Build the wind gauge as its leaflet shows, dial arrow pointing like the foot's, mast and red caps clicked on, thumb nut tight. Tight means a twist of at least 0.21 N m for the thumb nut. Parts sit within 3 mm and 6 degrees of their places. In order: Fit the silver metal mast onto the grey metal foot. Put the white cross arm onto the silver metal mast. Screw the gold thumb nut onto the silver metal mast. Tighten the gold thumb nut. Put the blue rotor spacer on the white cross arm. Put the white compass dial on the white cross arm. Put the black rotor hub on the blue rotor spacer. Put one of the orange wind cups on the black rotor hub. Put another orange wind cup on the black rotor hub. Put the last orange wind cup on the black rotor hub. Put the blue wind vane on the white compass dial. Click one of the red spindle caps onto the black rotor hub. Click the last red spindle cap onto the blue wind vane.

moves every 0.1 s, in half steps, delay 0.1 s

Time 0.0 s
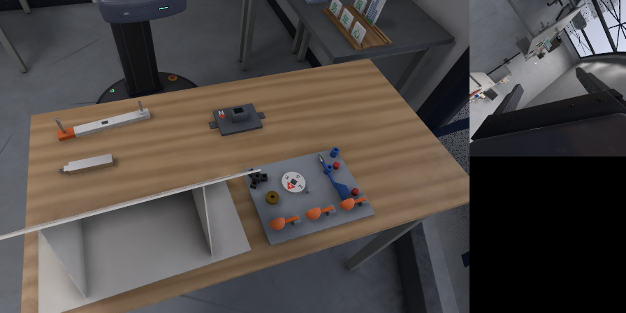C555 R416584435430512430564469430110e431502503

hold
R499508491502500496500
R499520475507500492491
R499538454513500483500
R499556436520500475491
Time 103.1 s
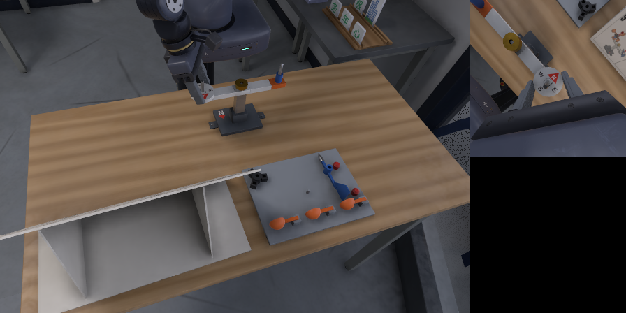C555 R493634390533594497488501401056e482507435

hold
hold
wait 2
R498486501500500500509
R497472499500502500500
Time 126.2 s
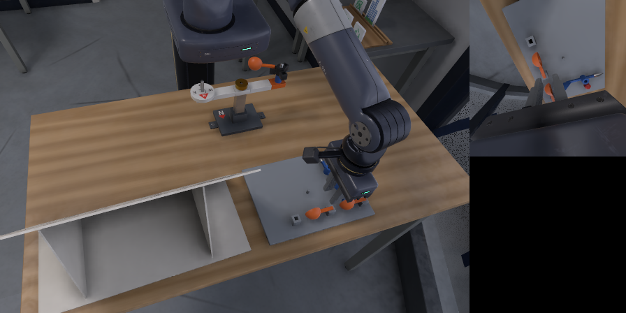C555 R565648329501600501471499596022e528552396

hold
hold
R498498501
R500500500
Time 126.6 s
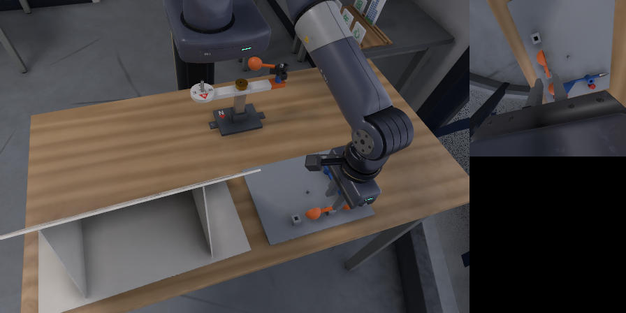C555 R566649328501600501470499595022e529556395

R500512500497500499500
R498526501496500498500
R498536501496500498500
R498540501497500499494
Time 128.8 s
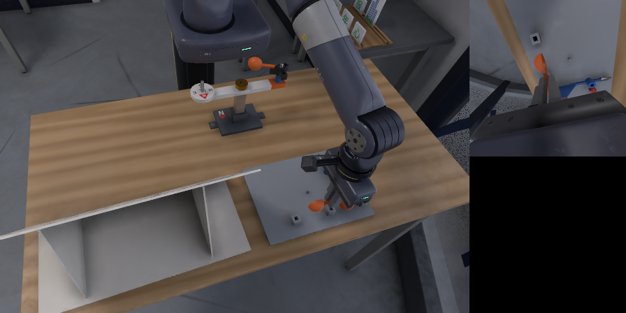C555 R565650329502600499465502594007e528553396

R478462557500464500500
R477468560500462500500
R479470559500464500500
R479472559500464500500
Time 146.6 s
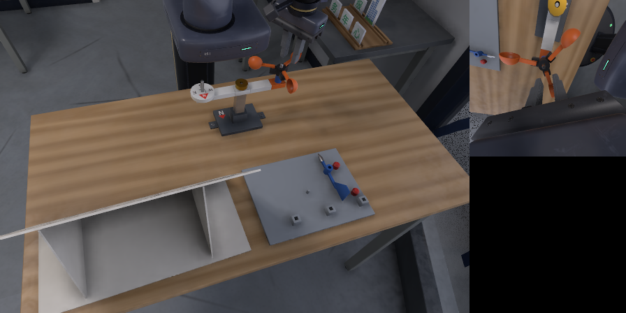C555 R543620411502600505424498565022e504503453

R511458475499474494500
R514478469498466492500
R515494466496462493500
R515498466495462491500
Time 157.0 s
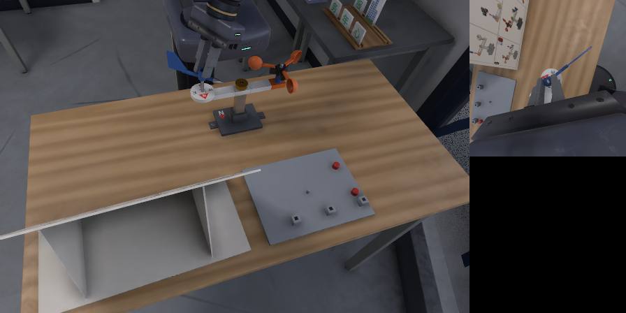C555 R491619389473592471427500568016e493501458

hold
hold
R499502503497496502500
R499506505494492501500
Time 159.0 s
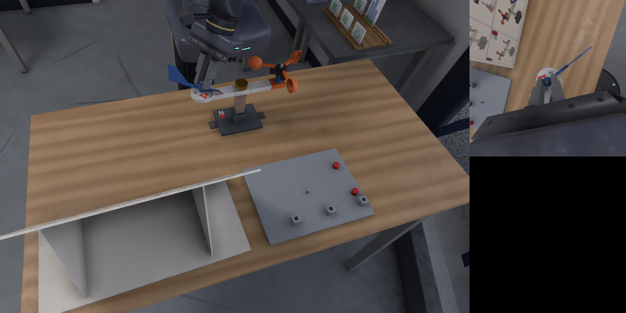C555 R491629390473591467424501565016e495503449

R500506500
hold
hold
R500500500
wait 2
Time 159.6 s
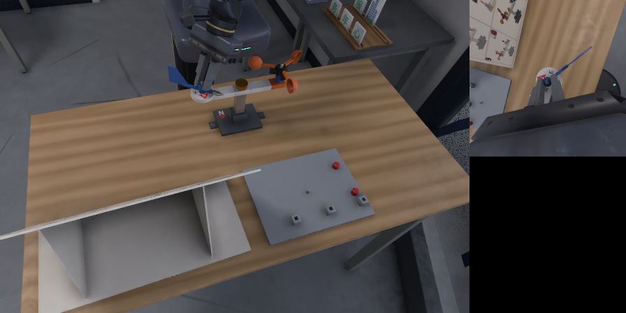C555 R491629390473590467424501565016e496503448

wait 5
R500500500500500500511
hold
hold
hold
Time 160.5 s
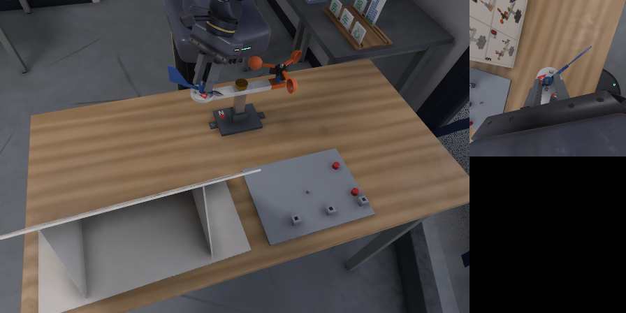C555 R491630390473590467424501565027e496503448

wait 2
R501486502500500500508
R505468504
R521452504503494501500
R539446500504486500500
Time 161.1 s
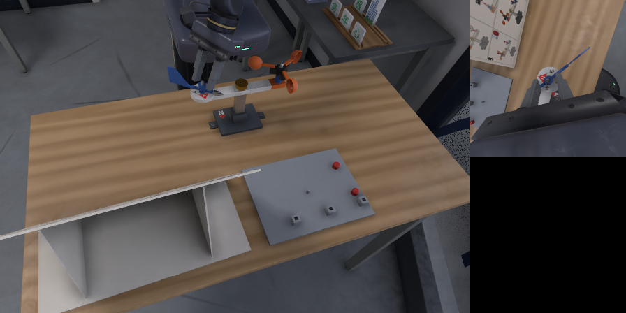C555 R491626390473590467424501565035e495502452

R558460489506476499500
R570480478509468499500
R576496472509464499500
R578502471509464499500
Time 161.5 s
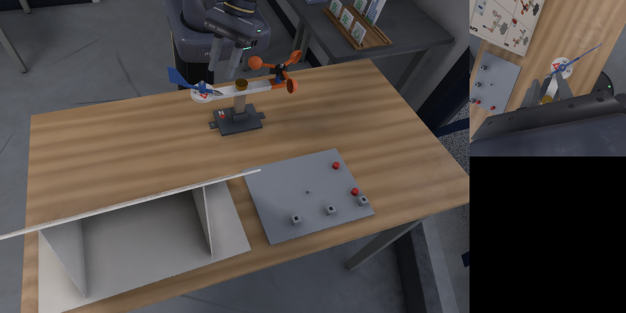C555 R503618388479592467414498551035e494501458

R581506471508462498500
R581510471508462498500
R578516471505464497500
R576524472505464497500
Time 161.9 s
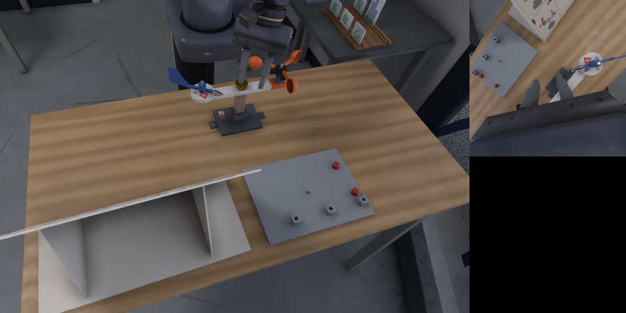C555 R521619382488594468403496525035e500503451

R576530472505462497500
R578534471503462498500
R576540472501462497500
R579544472501462497500
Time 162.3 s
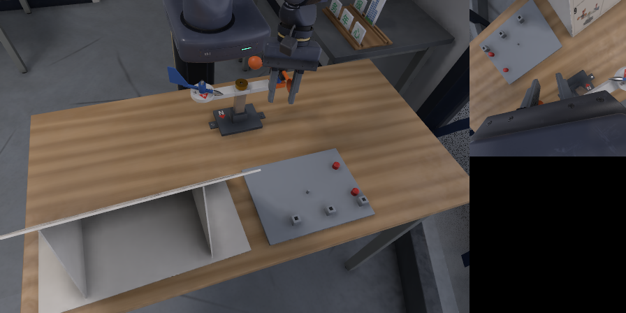C555 R538625375498595470400497498035e508507440

R579548472500464496500
R577550473500464496500
R576554472498462497500
R576556472498462497500
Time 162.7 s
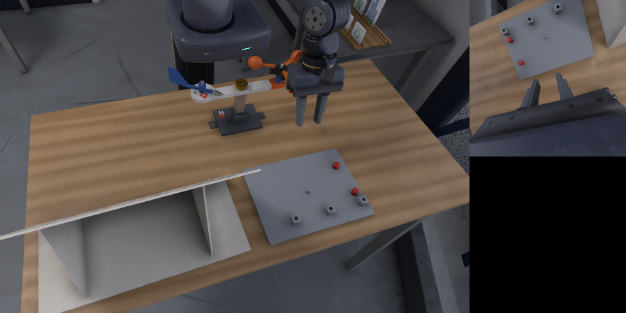C555 R555636369508595471405499470035e519515429

R576560472495462496500
R571556475495466496500
R556544481496474498500
R539530487496480498500
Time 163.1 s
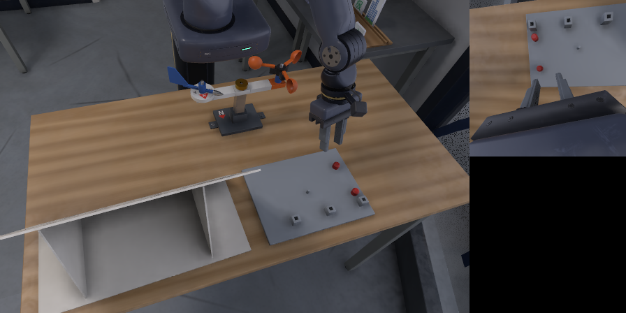C555 R572648363517595473416500445035e529526419

R515514494
R502502499
R498498501
hold
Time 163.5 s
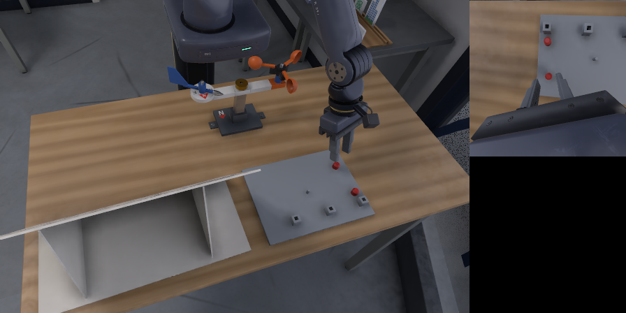C555 R577653361521594473422499438035e533531416

hold
hold
R497498502
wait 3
R499520498
R502544496502498499490
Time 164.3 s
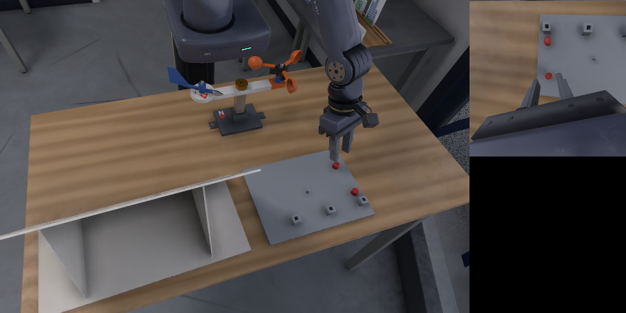C555 R577653361521594473421500438035e532531416

R503550494
R503540494
R501522497
hold
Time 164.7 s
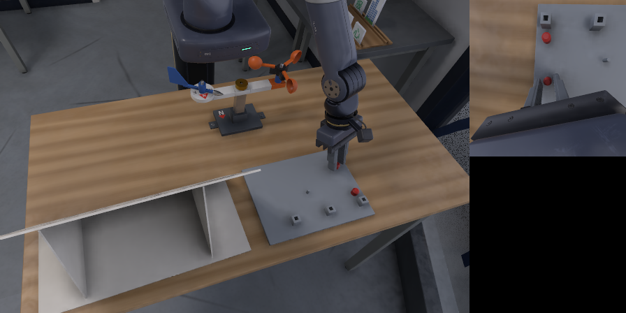C555 R578663360521594474422500437025e536537412

R498498501
R498498501499500498475
hold
hold
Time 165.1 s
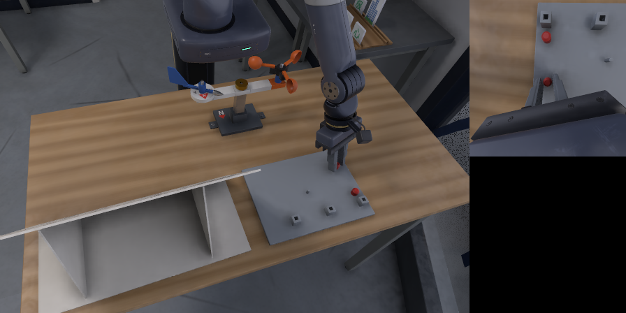C555 R578663360522594474422501437018e536538411

hold
hold
hold
R497482502
R496462505
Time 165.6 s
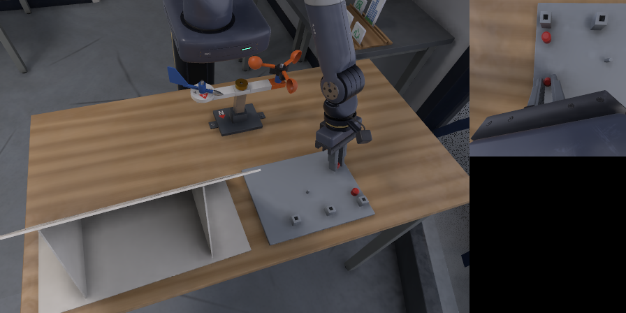C555 R578663360522594474422501437016e536538411

R492438510
R485422518501498502500
R475412529500496500500
R467410538500494500500
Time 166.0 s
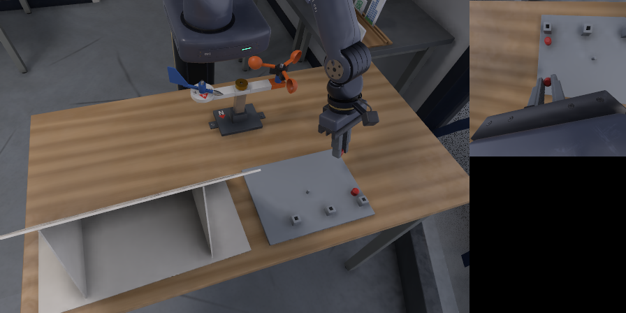C555 R576649363522594474423500437016e532530417

R459412545500494500500
R457414549501492502500
R452416553501492502500
R450418557502492499500
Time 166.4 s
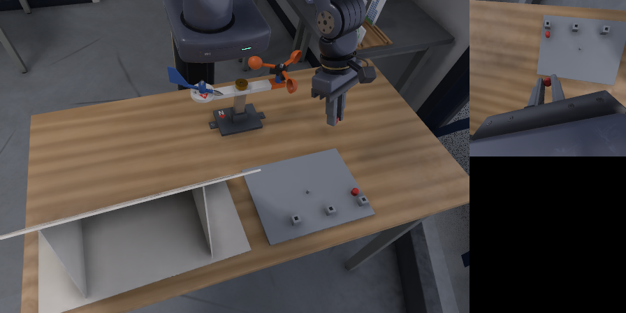C555 R568630372523594475426500433016e520515430

R446428562502492499500
R442438567501490502500
R437452574501490502500
R433468579500490500500
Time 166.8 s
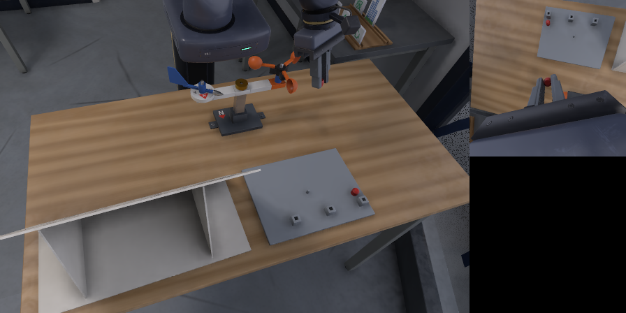C555 R556616386525594476431500428016e506505447

R433486579500488500500
R436500572501488502500
R451516554503492501500
R467528538
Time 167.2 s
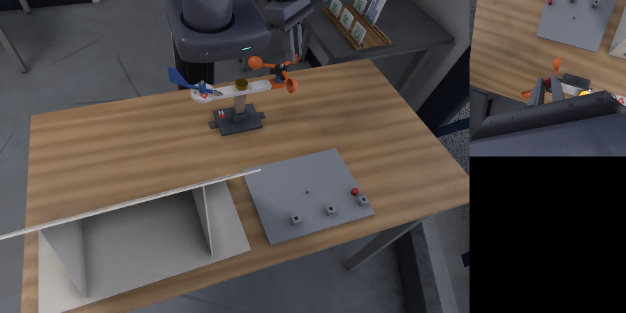C555 R542614402527594478437500422016e494500464

R482526517500498500500
R494516506
R498508501
hold
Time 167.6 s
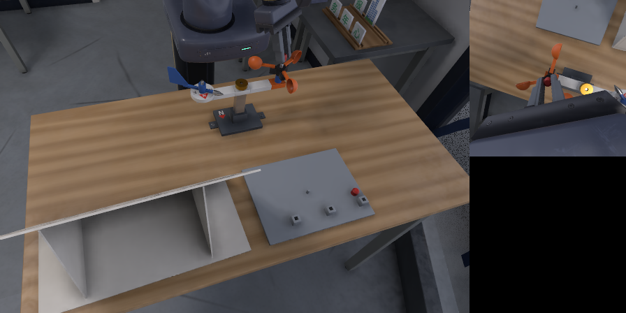C555 R539618406527594479438501422016e493500465

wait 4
R501500497
hold
hold
hold
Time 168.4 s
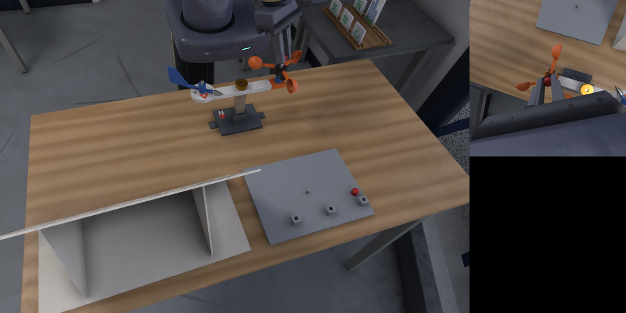C555 R539619405527594479438501422016e493500464

R498502501
R498504501
R498506501
R498508501
R498510501
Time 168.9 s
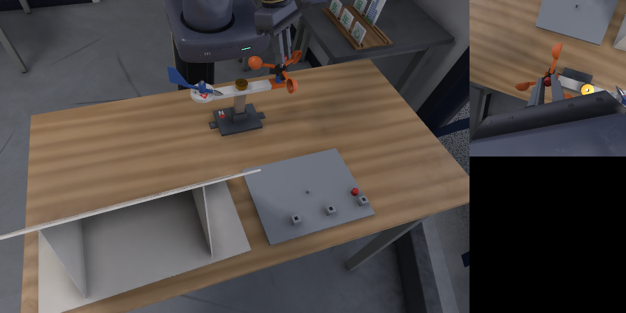C555 R539620405527594479438501422016e493500464

R497510499
R499510498
R500510500
R498510501
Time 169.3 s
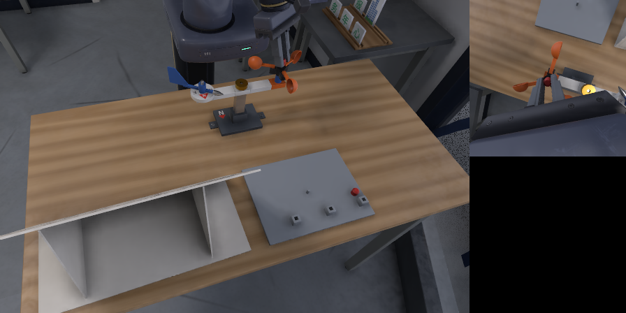C555 R539622405527594479438501422016e495501462

R498510501
R498508501
hold
hold
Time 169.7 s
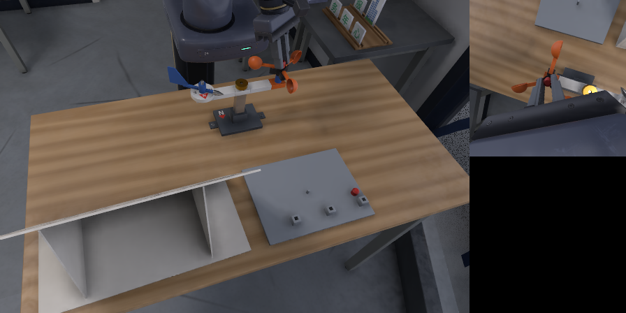C555 R539623405528594479438501422016e496501460

R498502501
R500496500
R500496500500500500500
hold
hold
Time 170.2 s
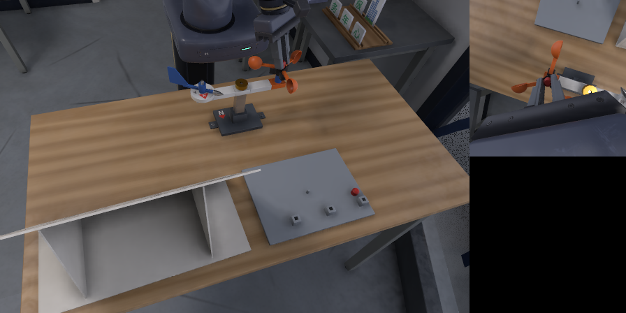C555 R539623405527594479438501422016e495501460

R500500500500500500500
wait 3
R498500501500500500510
hold
hold
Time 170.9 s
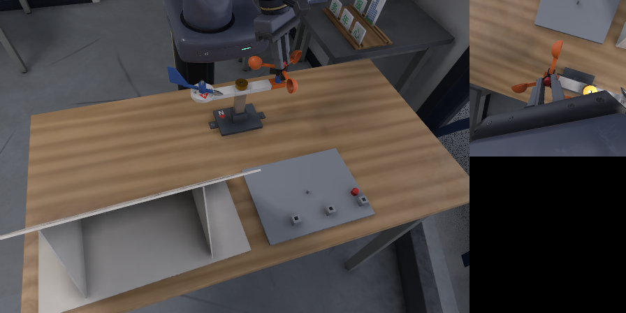C555 R539623405527594479438501422019e496501460

hold
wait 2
R498480501499500498509
R497462499
R506446487500504500500
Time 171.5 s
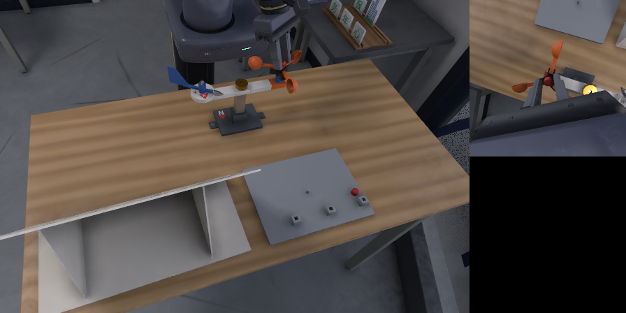C555 R539622406528594479438501422030e495501462

R520444470501508502500
R539460445501514502500
R555482424500518500500
R563502414500520500500
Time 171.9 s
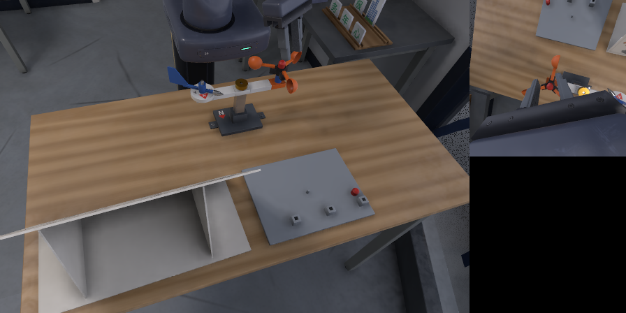C555 R543611399526594477433500426035e493500464

R563514414500520500500
R561530418500520500500
R559542419500518500500
R557552423497518499500
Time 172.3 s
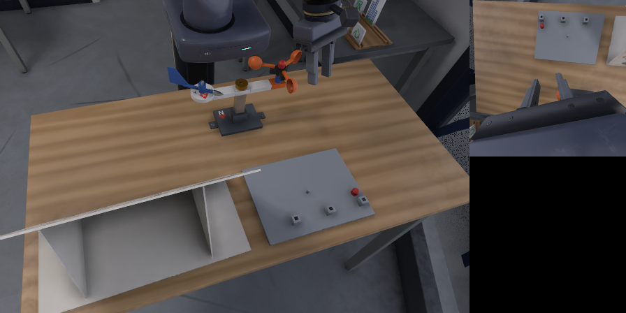C555 R557614381521594474423500437035e506505447

R554560427497518499500
R554566429497516499500
R550570431499516498500
R548574432499516498500
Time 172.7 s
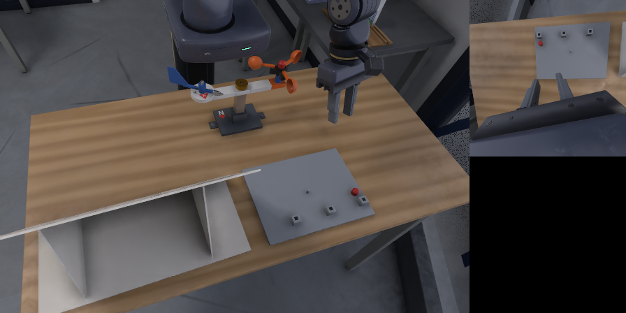C555 R570626365517594471415499447035e520515430

R548574435496516498500
R545576439496514498500
R543574443497514499500
R532558456499510498500
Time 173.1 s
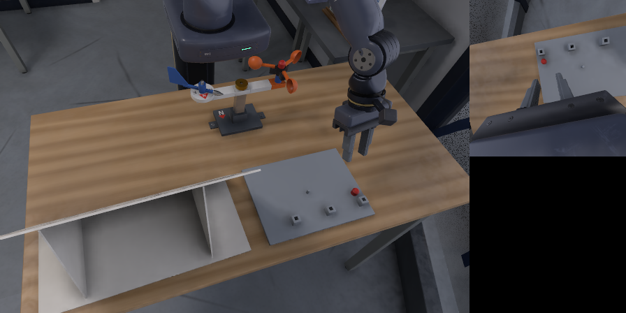C555 R581643350514594468409500457035e533531416

R521540469499506498500
R508518486
hold
R498498501
